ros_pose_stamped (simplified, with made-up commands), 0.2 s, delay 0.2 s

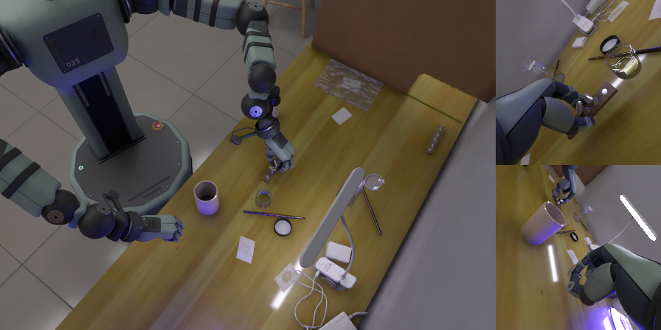R 615 -59 91, 14 16 -98, 45 87 21, 0, tips 15 32 90, 16 44 91, 5 37 57, -9 35 50. L 596 282 44, 2 -1 -100, -96 -30 -2, 19, tips 13 -21 105, 19 -52 105, 5 -52 105, -8 -36 47. Camera 942 -115 985, -37 31 -88, 60 80 3
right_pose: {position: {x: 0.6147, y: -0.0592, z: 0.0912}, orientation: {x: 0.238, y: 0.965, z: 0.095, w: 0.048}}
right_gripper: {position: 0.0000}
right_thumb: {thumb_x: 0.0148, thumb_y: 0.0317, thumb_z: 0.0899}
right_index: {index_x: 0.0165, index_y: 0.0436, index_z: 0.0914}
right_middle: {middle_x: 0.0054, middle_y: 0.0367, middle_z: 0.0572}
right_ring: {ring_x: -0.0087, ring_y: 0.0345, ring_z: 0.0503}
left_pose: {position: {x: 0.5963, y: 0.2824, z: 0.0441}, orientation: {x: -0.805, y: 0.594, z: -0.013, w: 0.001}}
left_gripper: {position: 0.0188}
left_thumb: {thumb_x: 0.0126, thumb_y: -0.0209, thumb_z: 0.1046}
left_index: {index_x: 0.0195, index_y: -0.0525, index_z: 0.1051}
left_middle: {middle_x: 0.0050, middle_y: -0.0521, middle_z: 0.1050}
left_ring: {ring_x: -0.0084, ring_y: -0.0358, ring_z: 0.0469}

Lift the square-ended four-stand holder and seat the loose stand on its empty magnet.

right_pose: {position: {x: 0.6135, y: -0.0401, z: 0.1058}, orientation: {x: 0.315, y: 0.939, z: 0.139, w: -0.003}}
right_gripper: {position: 0.0005}
right_thumb: {thumb_x: 0.0152, thumb_y: 0.0333, thumb_z: 0.0891}
right_index: {index_x: 0.0169, index_y: 0.0414, index_z: 0.0903}
right_middle: {middle_x: 0.0054, middle_y: 0.0367, middle_z: 0.0568}
right_ring: {ring_x: -0.0086, ring_y: 0.0346, ring_z: 0.0502}
left_pose: {position: {x: 0.5918, y: 0.2767, z: 0.0693}, orientation: {x: -0.794, y: 0.607, z: -0.030, w: -0.011}}
left_gripper: {position: 0.0042}
left_thumb: {thumb_x: 0.0135, thumb_y: -0.0342, thumb_z: 0.1009}
left_index: {index_x: 0.0190, index_y: -0.0475, index_z: 0.1037}
left_middle: {middle_x: 0.0054, middle_y: -0.0465, middle_z: 0.1034}
left_ring: {ring_x: -0.0084, ring_y: -0.0358, ring_z: 0.0468}
